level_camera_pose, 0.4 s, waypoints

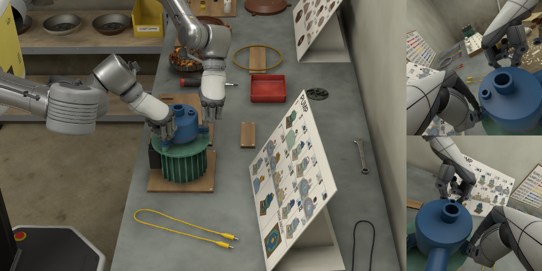R -152 1075 1470, 5 99 12, 89 1 -46, 0, tips 17 40 133, 17 62 134, 7 47 71, -11 44 63. L -38 1075 1526, -11 99 0, -6 -1 100, 0, tips 17 -40 133, 18 -62 134, 7 -47 74, -11 -44 65. Base. Camera 1246, -2 59 81, 100 4 0
R462769617505599512589501454000t500500500i500500500m500500500r500500500 L491769632489599500494499600000t500500500i500500500m500500500r500500500 B500500500

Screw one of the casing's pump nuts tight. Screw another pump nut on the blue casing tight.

R462769618511599506542500409000t500508498i502493498m500500499r500500499 L491769631491599507558500582000t501491497i501508497m500500497r500500498 B500499500
